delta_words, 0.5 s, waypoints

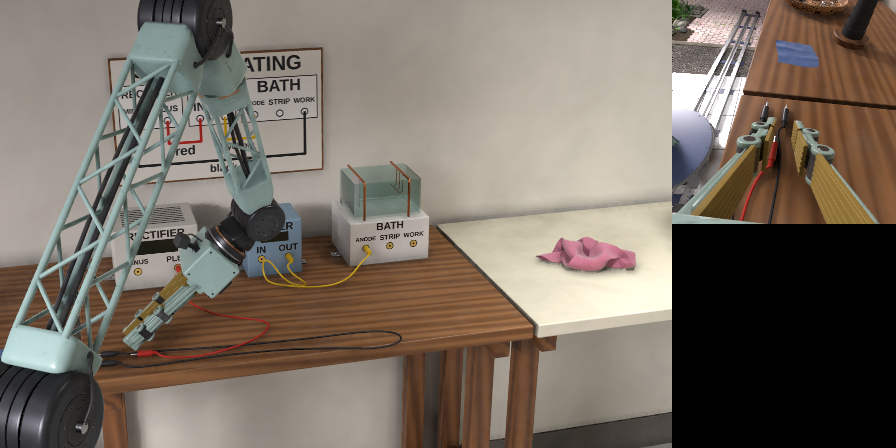R -393 901 1775, -71 68 -16, -21 0 98, 27. Base. Camera 948, 0 35 93, 100 0 0

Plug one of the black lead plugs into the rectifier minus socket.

R left 40 down 16 near 9 cw 1 B500500500
